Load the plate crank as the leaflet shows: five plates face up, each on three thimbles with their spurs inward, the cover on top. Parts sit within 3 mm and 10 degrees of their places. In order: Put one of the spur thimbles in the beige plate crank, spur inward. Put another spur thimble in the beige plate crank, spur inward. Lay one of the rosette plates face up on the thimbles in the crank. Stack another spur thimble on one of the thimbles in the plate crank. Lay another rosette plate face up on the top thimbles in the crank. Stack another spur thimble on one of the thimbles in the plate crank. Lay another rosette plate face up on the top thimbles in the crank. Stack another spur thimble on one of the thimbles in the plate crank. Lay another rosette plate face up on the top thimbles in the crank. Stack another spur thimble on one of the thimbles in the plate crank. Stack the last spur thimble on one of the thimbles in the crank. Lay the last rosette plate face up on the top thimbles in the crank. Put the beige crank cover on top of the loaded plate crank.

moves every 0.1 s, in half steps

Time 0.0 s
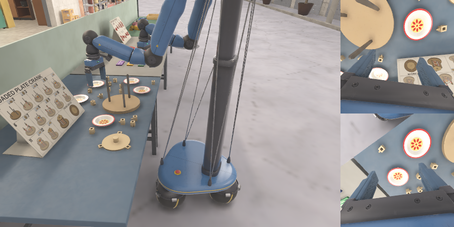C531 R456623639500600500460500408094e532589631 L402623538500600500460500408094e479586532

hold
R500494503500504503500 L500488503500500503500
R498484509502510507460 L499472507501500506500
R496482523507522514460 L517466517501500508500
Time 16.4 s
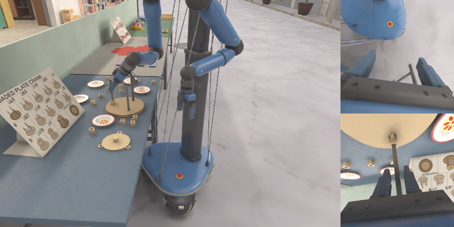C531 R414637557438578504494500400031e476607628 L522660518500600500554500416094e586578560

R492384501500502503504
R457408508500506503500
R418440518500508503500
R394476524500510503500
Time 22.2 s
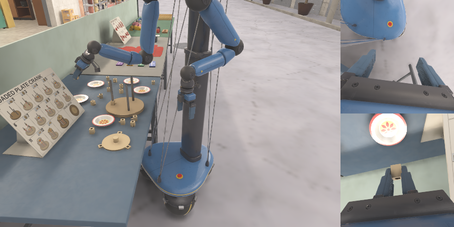C531 R359629576438578506489498401022e461607608 L522660518500600500554500416094e586578560

R549468510502496494500
R526484506504498495500
hold
R500500500
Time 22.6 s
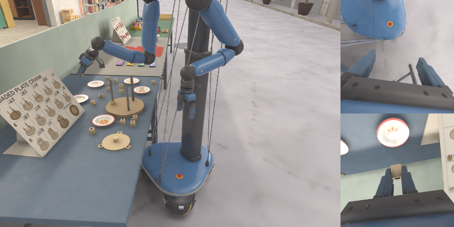C531 R364626577439579506490500400022e464608609 L522660518500600500554500416094e586578560

hold
hold
B496499504
B487497511
B476494521
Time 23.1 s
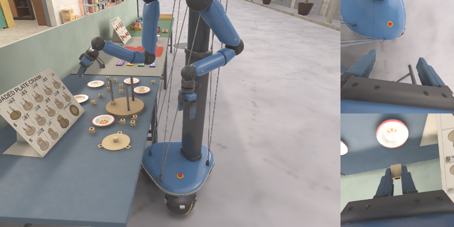C531 R365626575440580506492501400022e465608610 L524660519500600500556500417094e588578562

B467491529
B458488537
B450485544
B444483550
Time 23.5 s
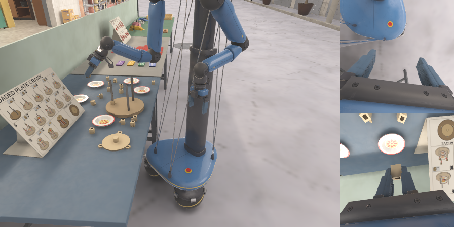C531 R378626573439579499503500400022e474608619 L543660535500600500564500423094e601578584

B441482553
B438481556
B437480557
B438480556
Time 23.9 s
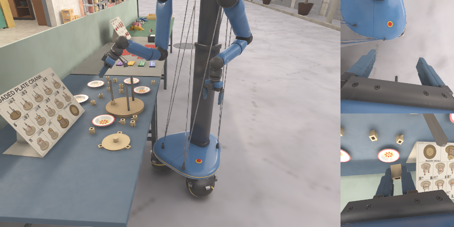C531 R399626573440579489519500402022e485608633 L567660562500600500576500435094e616578621

B440482554
B445484550
B451485544
B459487537
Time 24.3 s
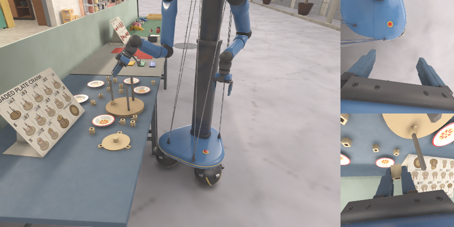C531 R415625575442579480533500405022e493608648 L583659587500600500584500446094e624578655

B467491530
B477494521
B487497511
hold
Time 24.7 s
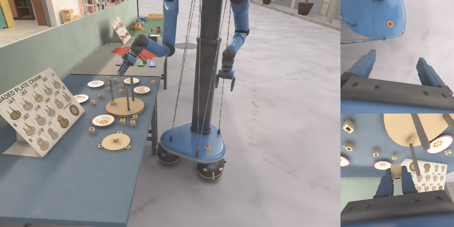C531 R425625577444579475540500408022e496608655 L591659604500600500589500454094e626578671

hold
hold
hold
hold
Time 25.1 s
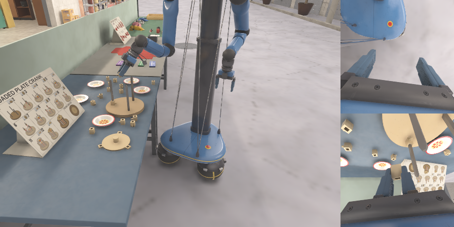C531 R424626576444579476540500408022e496608654 L591660602500600500589500454094e626578671

hold
hold
hold
hold
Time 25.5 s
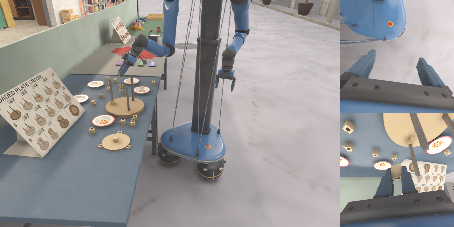C531 R425626577444579476540500408022e496608655 L591659603500600500589500454094e626578671

R507484495500490500500
R516466493501478498500
R534446487498462499500
R551436480497450500500
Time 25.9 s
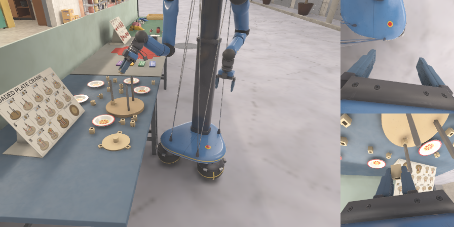C531 R428619575449580467555500416022e496608655 L591660603500600500589500454094e626578671

R563458474499444502500
R567492472497444503500
R548518480497462503500
R522528492497482500500
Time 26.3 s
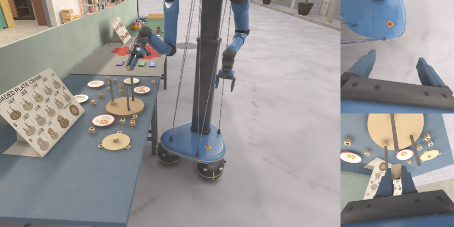C531 R440614570462578450580500440022e499608659 L591660603500600500589500454094e626578671

R507520498498492499500
hold
R500502500
hold
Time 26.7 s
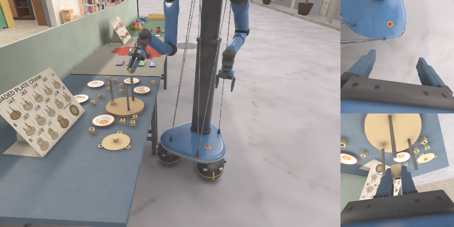C531 R442618569465578448583500445022e500608661 L591659603500600500589500454094e626578671

R498496499
R491482498502494501500
R480468496504484501500
R455456491507468498500
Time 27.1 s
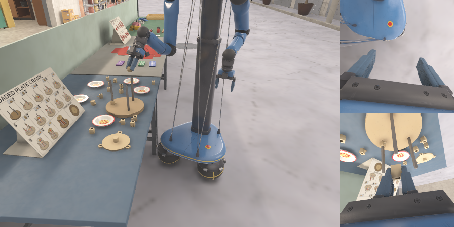C531 R441615569467578447585501448022e498608658 L591660603500600500589500454094e626578671

R429450485508454496500
R402460484510448498500
R386474484507446498500
R382492488501444498500
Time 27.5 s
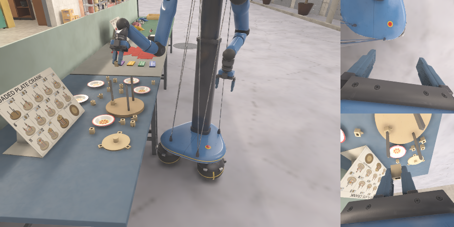C531 R420606565491582444599501485022e476603641 L591660603500600500589500454094e626578671

R386510491496444499500
R399532494491448498500
R417548496490454500500
R450550498492472501500
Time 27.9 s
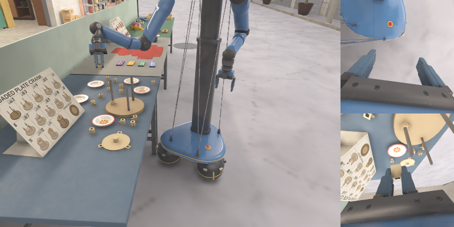C531 R398612564516579441597499525022e454592635 L591659603500600500589500454094e626578671

R478542498496488502500
R494526498499496502500
hold
hold
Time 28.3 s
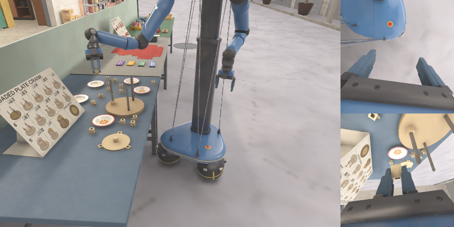C531 R395618564519578440595500531022e452590635 L591660603500600500589500454094e626578671

hold
R507486501503508500500
R520468501504516501500
R547454503509532502500
